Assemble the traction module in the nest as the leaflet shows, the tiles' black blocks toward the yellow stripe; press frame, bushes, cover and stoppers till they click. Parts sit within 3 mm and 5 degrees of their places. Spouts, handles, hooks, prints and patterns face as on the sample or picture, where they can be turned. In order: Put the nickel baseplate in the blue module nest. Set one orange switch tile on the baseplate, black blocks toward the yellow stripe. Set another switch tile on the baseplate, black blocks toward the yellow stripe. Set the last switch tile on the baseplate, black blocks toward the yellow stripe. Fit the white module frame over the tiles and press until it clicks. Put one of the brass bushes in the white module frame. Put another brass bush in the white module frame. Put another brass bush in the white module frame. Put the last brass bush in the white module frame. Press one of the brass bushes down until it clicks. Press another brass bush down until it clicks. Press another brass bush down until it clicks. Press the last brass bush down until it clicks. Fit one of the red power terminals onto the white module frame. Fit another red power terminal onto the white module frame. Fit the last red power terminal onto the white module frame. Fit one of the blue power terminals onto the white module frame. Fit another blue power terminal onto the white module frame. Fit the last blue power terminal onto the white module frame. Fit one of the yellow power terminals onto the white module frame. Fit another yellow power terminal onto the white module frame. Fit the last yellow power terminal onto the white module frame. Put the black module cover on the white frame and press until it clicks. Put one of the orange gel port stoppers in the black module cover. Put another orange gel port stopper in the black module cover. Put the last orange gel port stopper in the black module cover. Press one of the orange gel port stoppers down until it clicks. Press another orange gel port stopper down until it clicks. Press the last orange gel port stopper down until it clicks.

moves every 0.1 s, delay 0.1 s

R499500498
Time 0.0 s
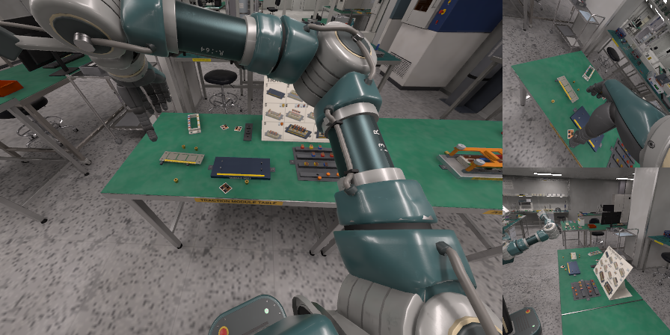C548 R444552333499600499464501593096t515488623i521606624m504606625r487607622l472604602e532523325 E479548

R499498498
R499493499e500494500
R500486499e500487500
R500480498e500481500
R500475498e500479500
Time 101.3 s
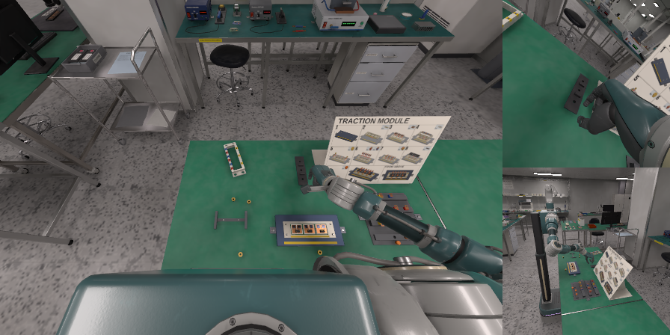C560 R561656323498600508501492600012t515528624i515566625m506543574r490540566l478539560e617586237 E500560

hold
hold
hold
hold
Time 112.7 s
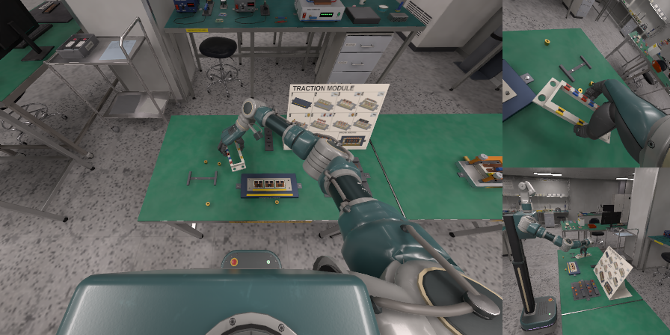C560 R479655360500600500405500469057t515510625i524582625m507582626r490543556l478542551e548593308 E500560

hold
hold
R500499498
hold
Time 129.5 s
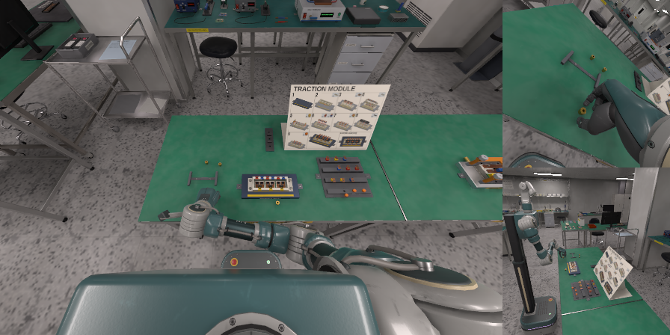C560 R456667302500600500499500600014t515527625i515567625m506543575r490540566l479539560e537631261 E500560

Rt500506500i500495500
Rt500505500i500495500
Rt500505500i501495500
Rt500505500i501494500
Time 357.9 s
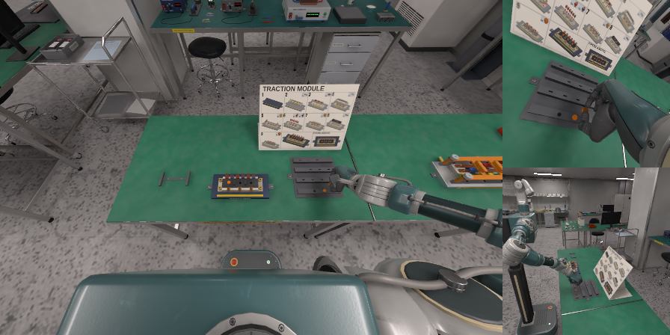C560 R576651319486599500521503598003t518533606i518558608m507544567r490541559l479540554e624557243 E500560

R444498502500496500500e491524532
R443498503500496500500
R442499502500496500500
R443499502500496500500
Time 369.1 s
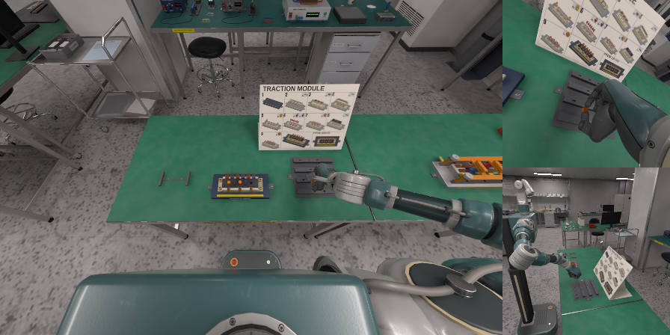C560 R555649320487599499518503598002t518533606i518558607m507543568r490541561l479540555e621568254 E500560

R442499503500494500500e481529537
R443499503500495500500e478529537
R443499503500495500500e474530537
R443499503501495500500e470528537
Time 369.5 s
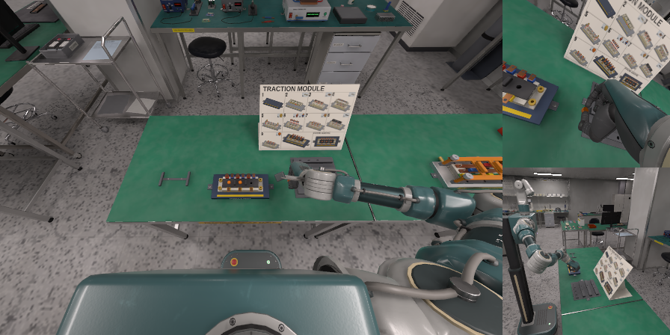C560 R535649321487599498511504599002t518533606i518558607m507543568r490541561l479540555e614577266 E500560

R443500503501494500500
R445501503500494500500
R448503503500495500500
R454507502500496500500e466519524
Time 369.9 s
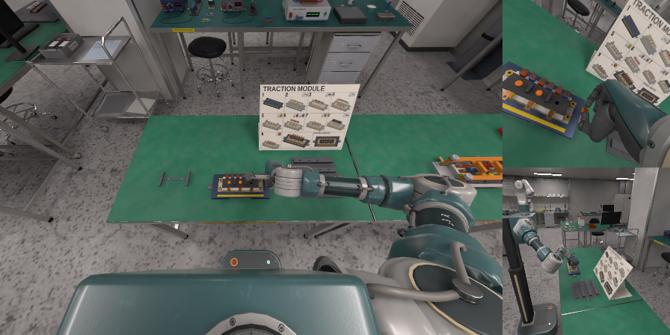C560 R510650322487599497502504600002t518533606i518558607m507543568r490541561l479540555e596591283 E500560

R462511501500497500500e470515519
R476515501500498500500
R489517500
R498512499
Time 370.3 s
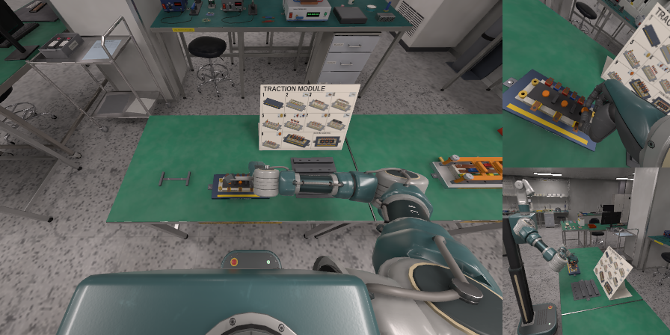C560 R500655323487599496499504600002t518533606i518558607m507543568r490541561l479540555e588596288 E500560

R499505499
hold
R499500499
hold
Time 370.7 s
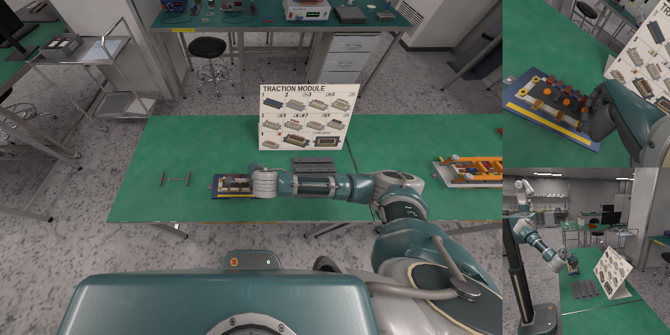C560 R499657323487599496499504600002t518533606i518558607m507543568r490541561l479540555e587597288 E500560

hold
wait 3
R501502500500499501500
R503505501
R502507500500500501500
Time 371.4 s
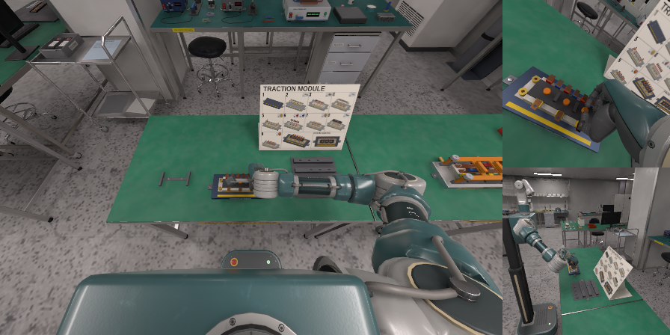C560 R500658323486599496498504600002t518533606i518558607m507543568r490541561l479540555e588597287 E500560

R500506499
hold
R499501499
hold
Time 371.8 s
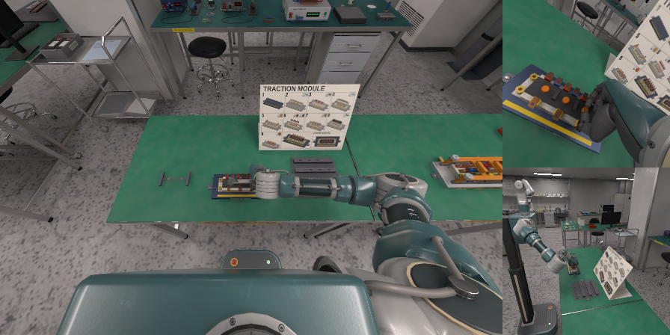C560 R500660323485599496498504600002t518533606i518558607m507543568r490541561l479540555e588598286 E500560

hold
Rt500501500
Rt500501500i500499500
Rt500499500i500501500
Rt500498500i500502500
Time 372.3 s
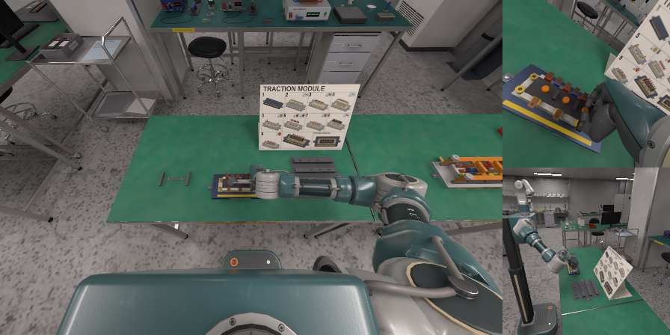C560 R500660323485599496499504600002t518533607i518558607m507543568r490541561l479540555e588598286 E500560

Rt500497500i500503500
Ri499505500m500500503r500500502l500500502
Rm500500504
Rm500500504
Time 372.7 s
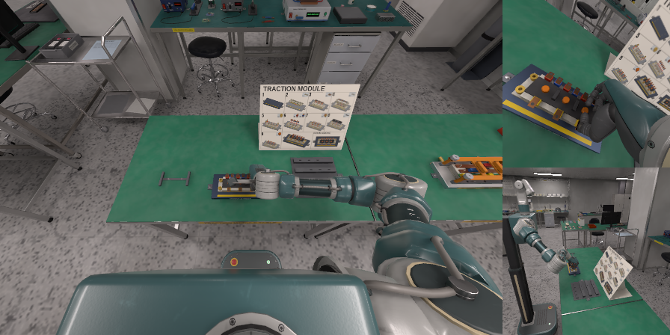C560 R500660323485599496499504600007t518530606i518562607m507543570r491541562l478540556e588598286 E500560

Rm499500503r500500502l500500502
hold
Rr499500502
Rr499500502l500500501
hold
R499498499t500497500i500503500r500499501
R499491500t499491500i499508500l501499501
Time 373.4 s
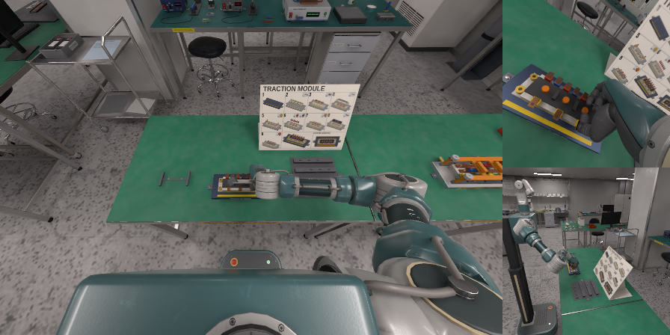C560 R500660323485599496499504600008t518530606i518564607m506543574r490541565l478540559e588598286 E500560

R499484502500500498500t499489501i499511500
R497484508499500493500i499508500
R494489513497499489500t499496500
R493499513497499490500e481494520
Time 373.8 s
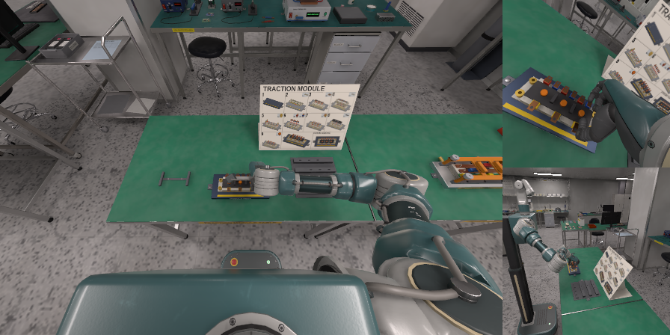C560 R500655325489599496499504600024t517519607i517574608m506543574r490540566l479539560e587596289 E500560

R495506509498500493500
R499507503499500496500
hold
hold
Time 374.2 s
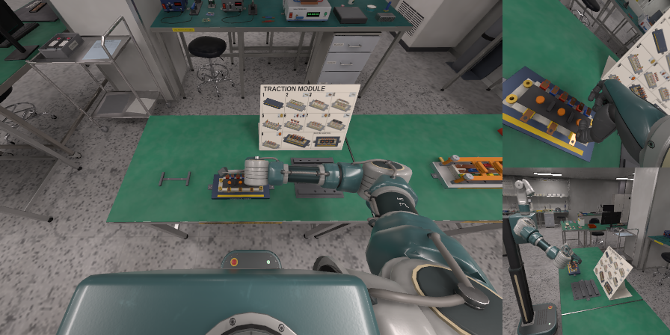C560 R499656329500600492499508600026t516518607i516575608m506543574r490540566l479539560e581595294 E500560

hold
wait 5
R500505499
R501510500
R501512500
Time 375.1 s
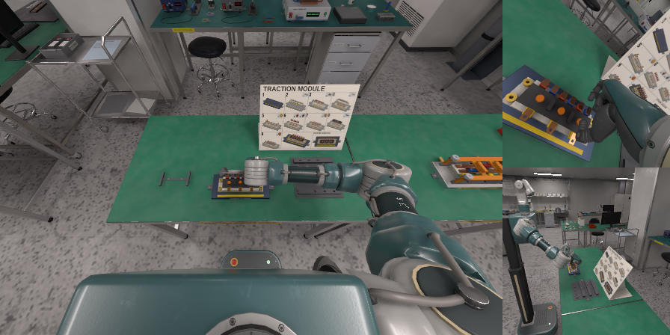C560 R499658329500600492499508600026t516518607i516575608m506543574r490540566l479539560e581596294 E500560

R500510500
R499510499
R500513499500501500500t501500500
R500516499
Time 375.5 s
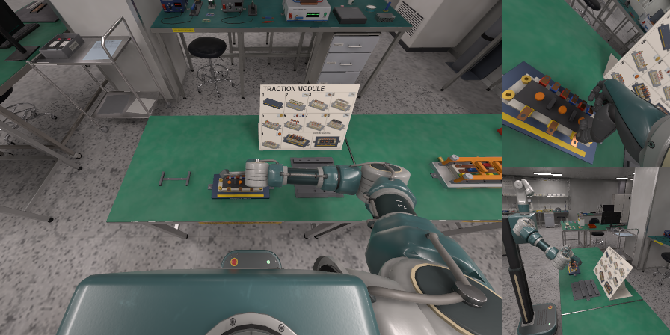C560 R499660329500600492498508600025t515519606i516575608m506543574r490540566l479539560e581597294 E500560

R501518500
R501518500t503498501
Rt504497502
R502511501t505496502
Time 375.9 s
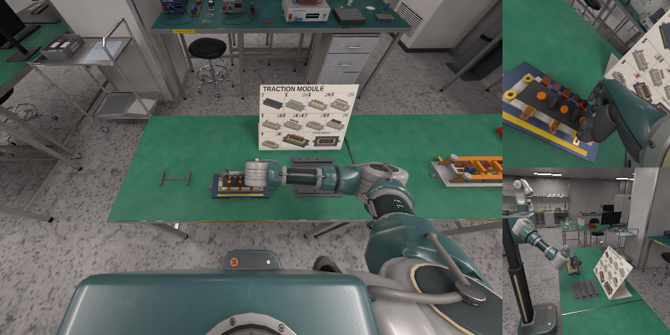C560 R499661330499600491499509600024t514521605i516575608m506543574r490540566l479539560e580597295 E500560

R501504501
R499497500t505496502e501497502
R494491499
R483490498t503498501
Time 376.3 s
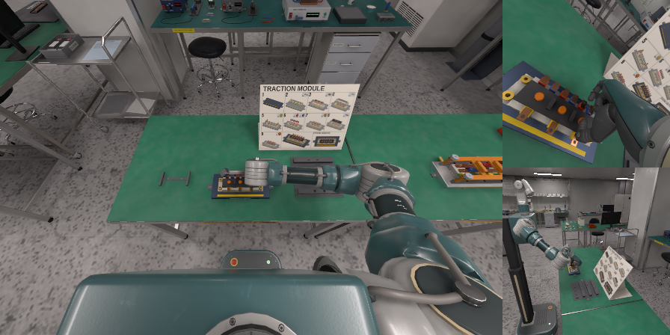C560 R499660329500600491499509600026t517518607i516575608m506543574r490540566l479539560e580596294 E500560

R474493498t499501500
R472500498t497502499
R478505499
R488509499
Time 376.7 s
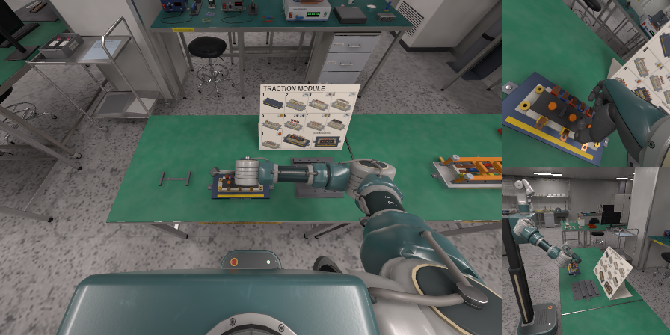C560 R490658329500600492499508600027t517518607i516575608m506543574r490540566l479539560e572599297 E500560

R495510499
R499510499
R500513499e499501499
R500516500
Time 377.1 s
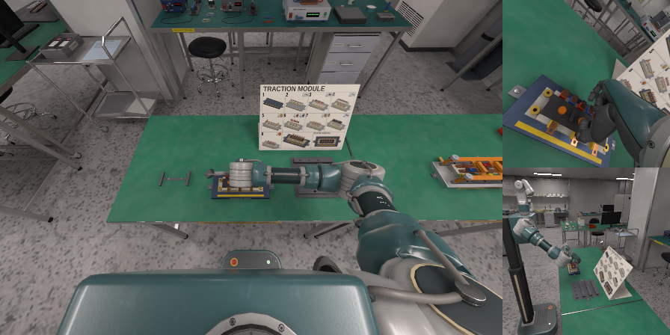C560 R488660330499600492499508600025t515519606i516575608m506543574r490540566l479539560e570600297 E500560

R501518500
Rt503498501
R502517501t504497502
R502511501
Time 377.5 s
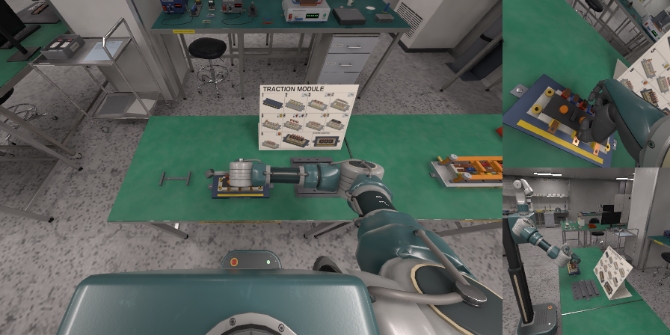C560 R487661330499600491499509600024t514520605i516575608m506543574r490540566l479539560e569600299 E500560

R502505501t505496502
R499497501t505496502
R495490500
R483490498
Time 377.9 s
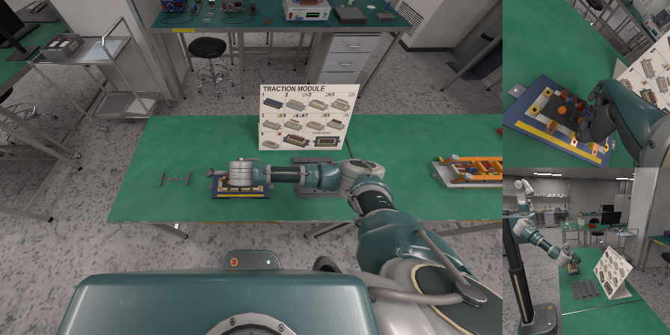C560 R488660329500600491499509600027t517518607i516575608m506543574r490540566l479539560e570600297 E500560

R474493498t499501499
R472501498t498502499e475503507
R478505499t498502499
R488509499
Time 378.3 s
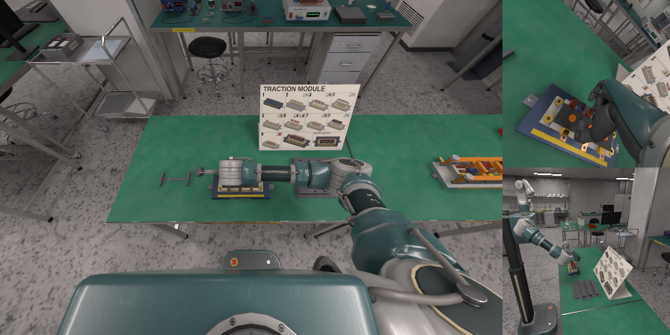C560 R479658329500600492499508600027t518518607i516575608m506543574r490540566l479539560e561601300 E500560

R495510499t499500500
R500510500t499500500
R500513499
R501516499
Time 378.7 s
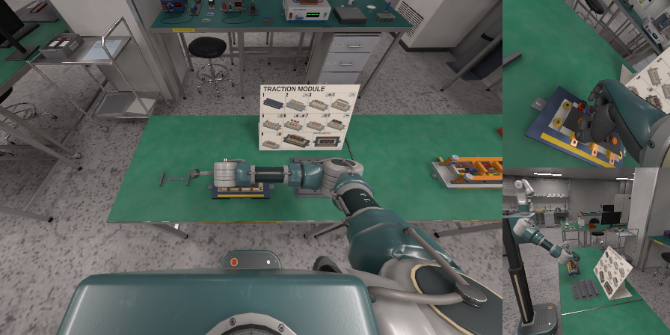C560 R476660329499600492499508600026t516519606i516575608m506543574r490540566l479539560e559602300 E500560

R501519499
hold
R502517501
R503510501t503497502
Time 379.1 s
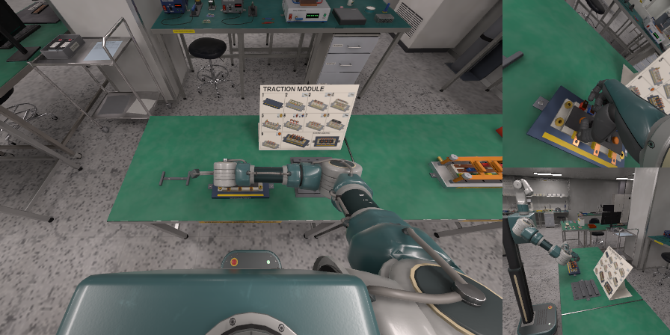C560 R475661330499600491499509600024t514520605i516575608m506543574r490540566l479539560e558603301 E500560

R503501501t504496502
R502493500t503496502e504496503
R501487499t502497502e503493505
R500487498t500500501
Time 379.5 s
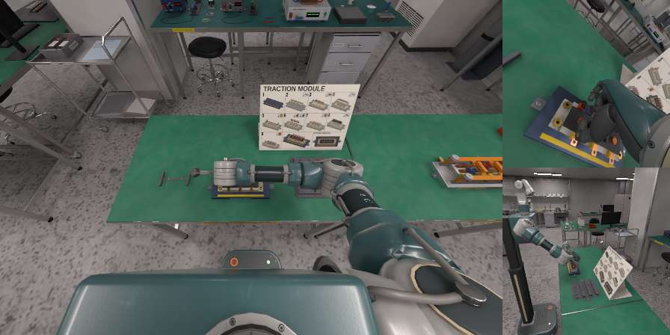C560 R477659329500600491499509600027t518517607i516575608m506543574r490540566l479539560e560600300 E500560

Rt499501499
hold
Rt499501499
hold
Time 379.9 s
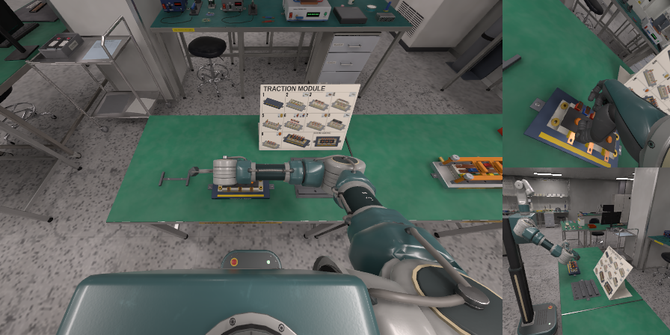C560 R477656329500600492499508600027t517518607i516575608m506543574r490540566l479539560e560600301 E500560

hold
hold
R499501499
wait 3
R499492498t499495504i499506504
R500482498t499490511i499511512
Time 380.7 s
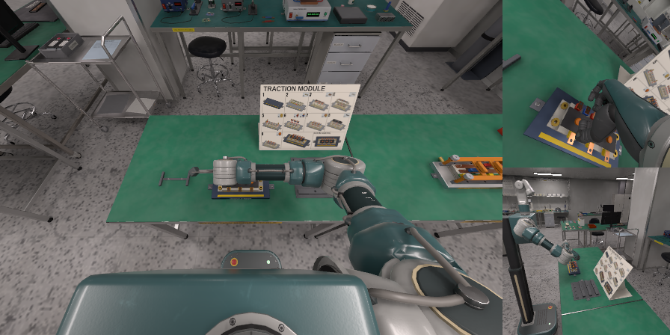C560 R477657329500600492499508600026t516518607i516575608m506543574r490540566l479539560e560600301 E500560

R501472497t499487516i499510515
R504468493
R510470483t500496505i500503504
R516475474e516492500
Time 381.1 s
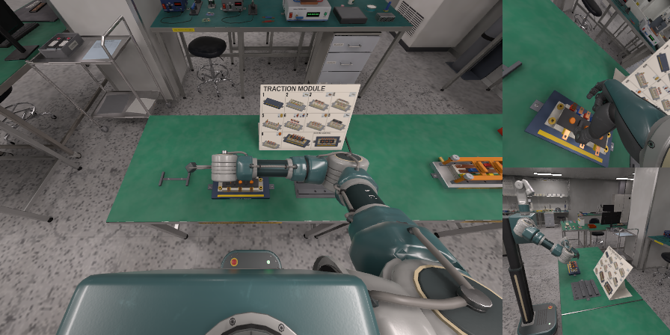C560 R478647328499600492499508600046t515504622i515588623m506543574r490540566l479539560e561598302 E500560

R520479468
R522481465
R522483464
R520484466
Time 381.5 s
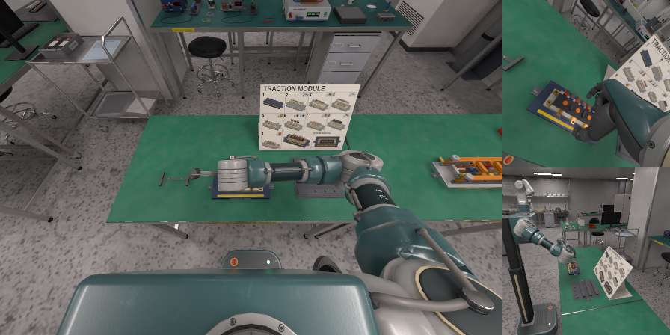C560 R487636314499600492499508600047t515504623i515589624m506543574r490540566l479539560e570596300 E500560

R516487472
R511491480e509497498
R505495489
R501498496
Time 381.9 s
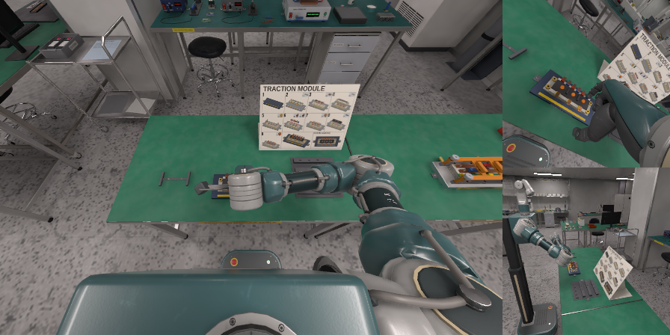C560 R493632304499600492499508600047t515504623i515589624m506543574r490540566l479539560e573595299 E500560

hold
hold
hold
hold
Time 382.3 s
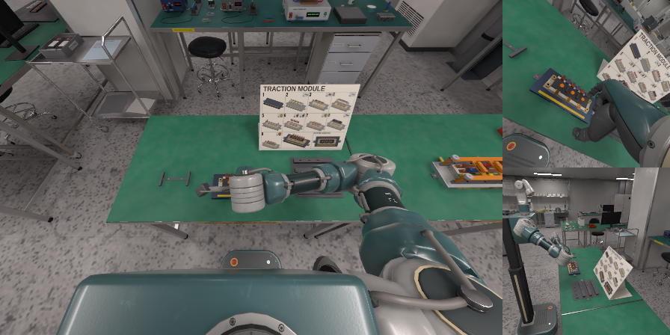C560 R493631304500600492499508600047t515504623i515589624m506543574r490540566l479539560e573595299 E500560

hold
hold
hold
hold
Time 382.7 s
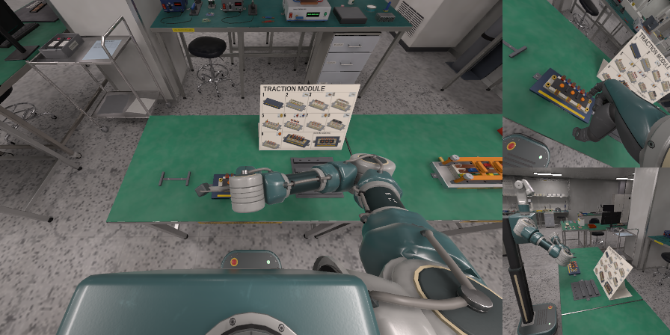C560 R493631304500600492499508600047t515504623i515589624m506543574r490540566l479539560e573595299 E500560

done
